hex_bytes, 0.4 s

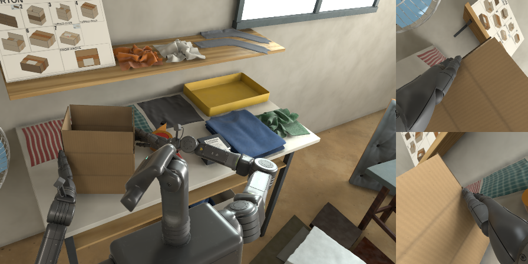R -166 870 1018, -83 26 -49, -51 0 86, 27, tips 54 104 75, 26 139 102, 4 153 102, -18 145 97, -39 120 88. L -321 840 891, 53 0 85, 85 0 -53, 28, tips 53 -105 74, 27 -143 97, 4 -154 102, -18 -145 98, -40 -123 85. Base. Camera 1805, 6 60 80, 99 -10 0

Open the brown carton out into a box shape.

8327998BF71081184AB6A8098007F37F78067EE8008008008008008008008008007FD84A8608EB8027F9AE08248147FF800800800800800800800800800800800800800800800
